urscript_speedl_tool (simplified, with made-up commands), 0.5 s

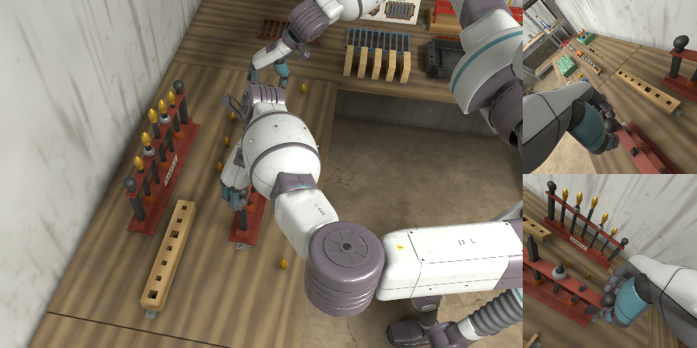R 25 967 1122, 9 100 0, -98 9 17, 32, tips 22 32 153, 34 84 155, 9 85 154. L -50 965 739, 8 98 18, 44 -20 87, 34, tips 22 -30 153, 33 -85 155, 9 -85 155. Camera 1172, 0 77 63, 100 0 0

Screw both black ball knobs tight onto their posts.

right: speedl(in_tool([-0.003, 0.003, -0.003, 0.19, -0.18, -1.28]), a=5)
right: rq_move(182)
right: set_thumb([0.000, -0.003, 0.000])
right: set_index([0.000, 0.000, 0.000])
right: set_middle([0.000, 0.000, 0.000])
left: speedl(in_tool([0.000, -0.002, -0.001, -0.13, 0.18, -0.77]), a=5)
left: rq_move(183)
left: set_thumb([0.000, 0.000, 0.000])
left: set_index([0.000, 0.000, 0.000])
left: set_middle([0.000, 0.000, 0.000])
